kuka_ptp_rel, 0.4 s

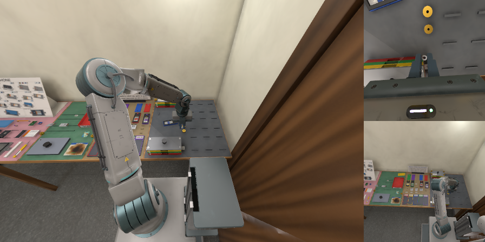R joints 65 37 -58 115 42 51 -56, -90 -425 112, 0 -1 -100, -100 -1 0, 11. Torso joints 545. Base. Head -91 47. Camera -78 70 704, -1 -68 -74, -100 2 0

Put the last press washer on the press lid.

PTP_REL {A1 -5.41, A2 -9.14, A3 -4.68, A4 15.27, A5 -2.98, A6 -8.55, A7 -3.58}
GRIP(8.3)
SET_torso({t1 -0.8})
